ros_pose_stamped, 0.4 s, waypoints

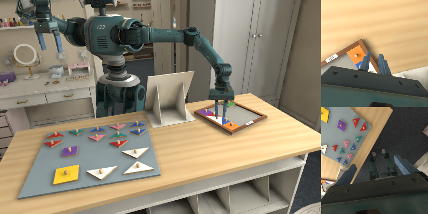R 416 18 405, 0 0 -100, 0 -100 0, 110. L 125 756 92, 23 9 -97, 37 -93 0, 24. Base. Camera 1074 1006 613, -76 -47 -45, -51 86 -4
right_pose: {position: {x: 0.4162, y: 0.0176, z: 0.4045}, orientation: {x: -1.000, y: 0.000, z: 0.000, w: 0.000}}
right_gripper: {position: 0.1100}
left_pose: {position: {x: 0.1247, y: 0.7563, z: 0.0917}, orientation: {x: -0.974, y: -0.186, z: -0.125, w: 0.022}}
left_gripper: {position: 0.0236}
base: {forward: 0.0000, left: 0.0000, turn_left: 0.000}

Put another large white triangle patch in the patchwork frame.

right_pose: {position: {x: 0.4160, y: 0.0177, z: 0.4045}, orientation: {x: -1.000, y: 0.000, z: 0.000, w: 0.000}}
left_pose: {position: {x: 0.2725, y: 0.7171, z: 0.1121}, orientation: {x: -0.983, y: -0.057, z: -0.172, w: 0.007}}
base: {forward: -0.0002, left: -0.0002, turn_left: 0.000}
